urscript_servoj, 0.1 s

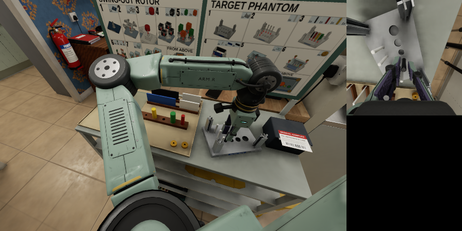R joints -4 109 77 121 -112 -91 3, 415 -341 930, 0 0 -100, -84 55 0, 19. Torso joints 617. Base. Head -23 47. Camera 229 -31 1347, 63 -27 -73, -39 -92 0
servoj([-0.0637, 1.8939, 1.3485, 2.1202, -1.9571, -1.5837, 0.0567])
rq_move(216)
set_torso([0.617])
set_base([0.000, 0.000, 0.0000])
set_head([-0.4007, 0.8208])

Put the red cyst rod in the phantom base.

servoj([-0.0718, 1.9219, 1.3106, 2.0961, -1.9991, -1.6072, 0.0734])
set_base([0.000, 0.000, 0.0003])
